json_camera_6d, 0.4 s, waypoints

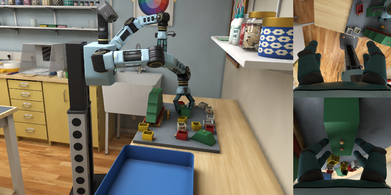R 227 64 1426, 2 100 -1, 99 -2 14, 62, tips 18 -39 131, 19 39 131, -19 39 131, -19 -39 131. L 102 -313 1591, -3 95 30, 5 30 -95, 112, tips 19 66 131, 19 -66 131, -19 -66 131, -19 66 131. Base. Camera 1417, 2 -95 -30
{"right": {"position": [0.227, 0.064, 1.426], "rotation": [-0.141, 0.015, 0.990, 0.990, -0.017, 0.141], "gripper": 0.062, "thumb": [0.018, -0.039, 0.131], "index": [0.019, 0.039, 0.131], "middle": [-0.019, 0.039, 0.131], "ring": [-0.019, -0.039, 0.131]}, "left": {"position": [0.102, -0.313, 1.591], "rotation": [0.999, 0.011, 0.054, 0.048, 0.296, -0.954], "gripper": 0.112, "thumb": [0.019, 0.066, 0.131], "index": [0.019, -0.066, 0.131], "middle": [-0.019, -0.066, 0.131], "ring": [-0.019, 0.066, 0.131]}, "base": [0.000, 0.000, 0.000]}

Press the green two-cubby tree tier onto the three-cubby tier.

{"right": {"position": [0.227, 0.066, 1.427], "rotation": [-0.141, 0.014, 0.990, 0.990, -0.020, 0.141], "gripper": 0.053, "thumb": [0.018, -0.034, 0.130], "index": [0.019, 0.034, 0.131], "middle": [-0.019, 0.034, 0.131], "ring": [-0.019, -0.034, 0.131]}, "left": {"position": [0.102, -0.313, 1.591], "rotation": [0.998, 0.011, 0.054, 0.048, 0.297, -0.954], "gripper": 0.112, "thumb": [0.019, 0.066, 0.131], "index": [0.019, -0.066, 0.131], "middle": [-0.019, -0.066, 0.131], "ring": [-0.019, 0.066, 0.131]}, "base": [0.000, 0.000, 0.000]}
